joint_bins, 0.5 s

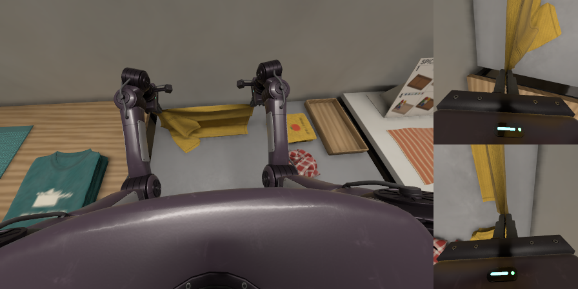R joints 25 -2 5 91 -15 -102 -79, 601 -229 959, 24 -1 -97, 97 -1 24, 3. L joints 26 -3 6 90 -22 -101 -73, 605 217 959, 25 0 -97, -97 0 -25, 3. Torso joints 790. Base. Head -6 62. Camera 121 -6 1482, 47 -5 -88, -10 -100 0

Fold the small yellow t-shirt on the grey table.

115 132 126 123 127 147 131 5 115 133 124 123 127 147 132 6 128 128 128 128 128 128
